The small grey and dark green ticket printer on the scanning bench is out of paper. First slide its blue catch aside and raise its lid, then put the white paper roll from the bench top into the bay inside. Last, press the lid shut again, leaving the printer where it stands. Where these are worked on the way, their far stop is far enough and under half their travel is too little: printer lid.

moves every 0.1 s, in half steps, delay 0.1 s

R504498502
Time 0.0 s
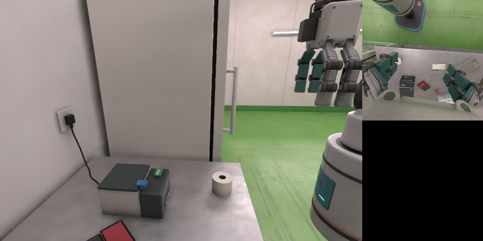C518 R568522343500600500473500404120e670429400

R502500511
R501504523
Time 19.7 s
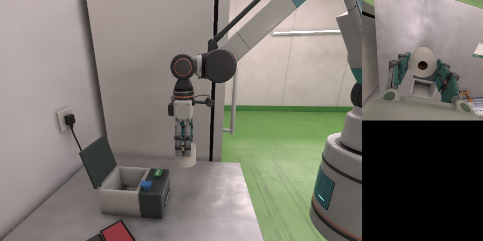C518 R500571394501600500487500401070e601444394

R394498486
R393498485
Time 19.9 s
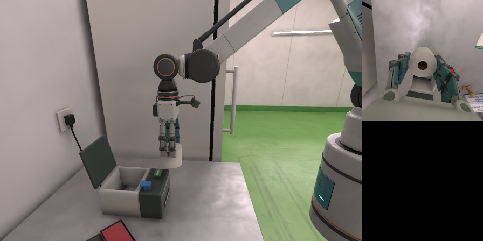C518 R488571393501600500487500401070e593449393

R396498485
R397498487
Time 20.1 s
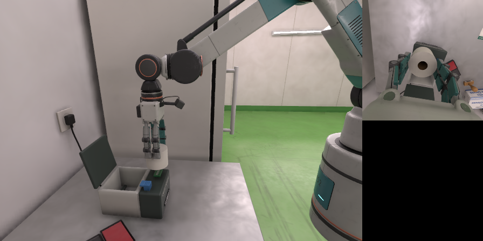C518 R476571391501600500487500401070e586455393

R400508488
R411518490
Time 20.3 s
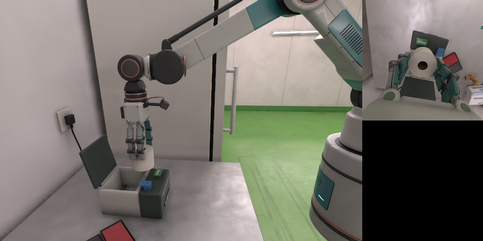C518 R465572390501600500487500401070e579463392

R441524493
R472524497
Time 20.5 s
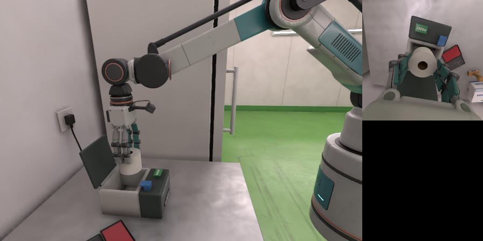C518 R456574388501600500487500401070e572472391

R490512499
R498502501
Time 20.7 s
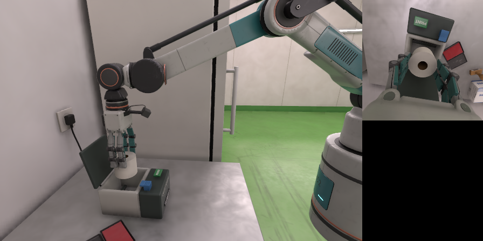C518 R453577388500600500487500401070e569476391

hold
hold
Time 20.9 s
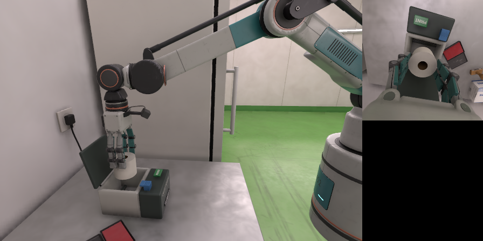C518 R453577388500600500487500401070e569476391

R503512501
R503528501
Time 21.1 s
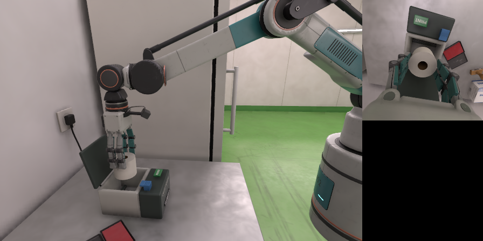C518 R453578388500600500487500401070e569476391

R500546500
R500558500
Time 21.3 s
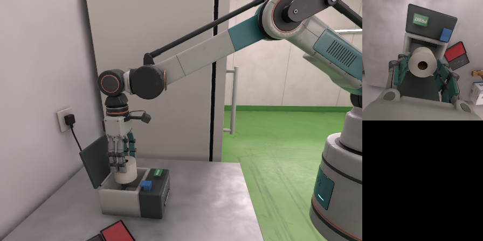C518 R453582388500600500487500401070e568478391

R501560502
R503554501
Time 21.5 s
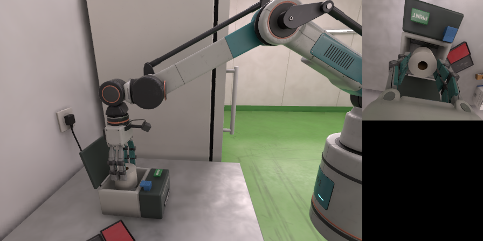C518 R453590388500600500487500401070e566481391

R504538502
R503522501
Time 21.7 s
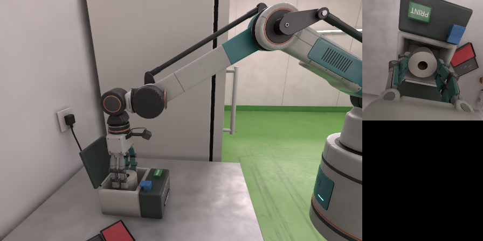C518 R453596388500600500487500401070e564485391

R503514501
R503510501500500500510
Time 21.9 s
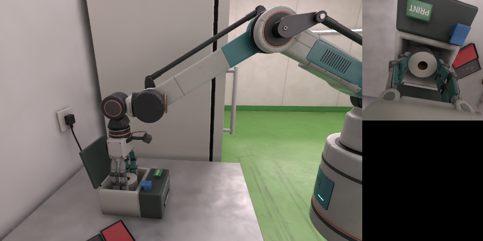C518 R453598388500600500487500401070e563486391

R501504502500500500507
hold
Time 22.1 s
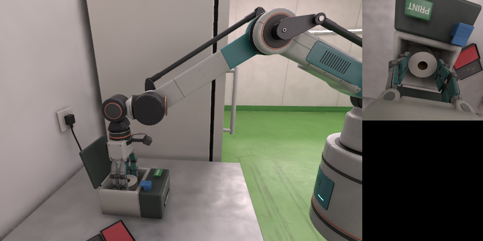C518 R453600388500600500487500401076e563487391

hold
R503496501
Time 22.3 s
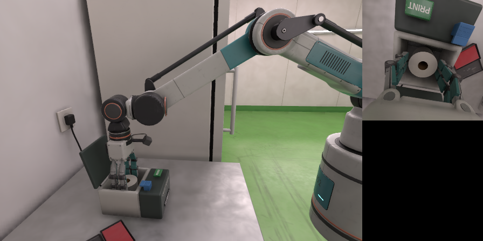C518 R453600388500600500487500401078e562488391

hold
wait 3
R503482501
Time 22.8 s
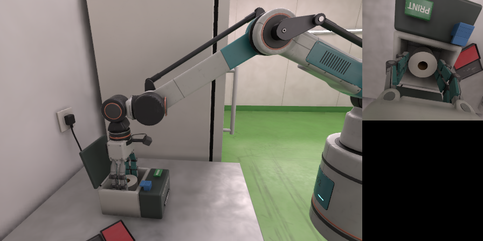C518 R453600388500600500487500401078e562488391

R501462502
R499436503499500503500
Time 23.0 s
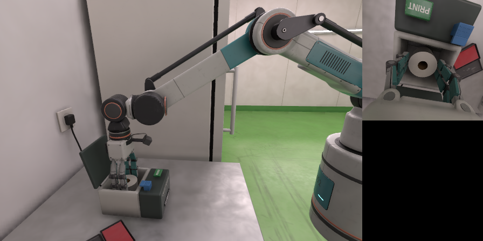C518 R453599388500600500487500401078e563487391

R493414504500500507460
R483400503501500513460
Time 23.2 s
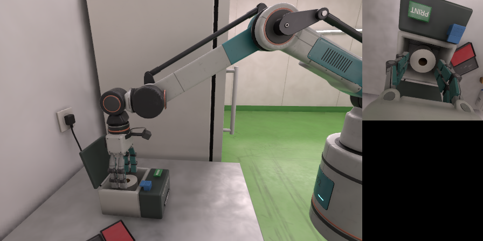C518 R453592388499600500487500401078e564484391

R474396504503500519460
R470394505502500522460
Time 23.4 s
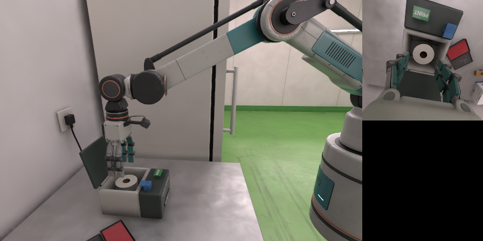C518 R451582388495600500487500401071e568478391

R467396507502500522470
R449410509503500524500
